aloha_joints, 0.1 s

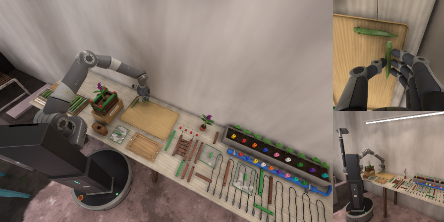R joints 22 65 -41 82 -115 -61 147, 486 -470 62, 0 0 -100, 88 -47 0, 9, tips 0 -17 176, 30 16 179, 0 15 179, -30 16 178. Torso joints 836. Base. Camera -421 -517 1139, 57 -11 -81, -10 -99 6
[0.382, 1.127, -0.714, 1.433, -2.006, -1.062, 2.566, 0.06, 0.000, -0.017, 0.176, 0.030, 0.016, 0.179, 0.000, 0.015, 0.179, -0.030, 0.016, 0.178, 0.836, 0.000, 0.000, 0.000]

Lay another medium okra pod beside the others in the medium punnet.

[0.319, 1.055, -0.709, 1.477, -2.067, -1.076, 2.485, 0.00, 0.000, -0.011, 0.174, 0.030, 0.013, 0.178, 0.000, 0.011, 0.177, -0.030, 0.013, 0.177, 0.837, 0.000, 0.000, 0.000]
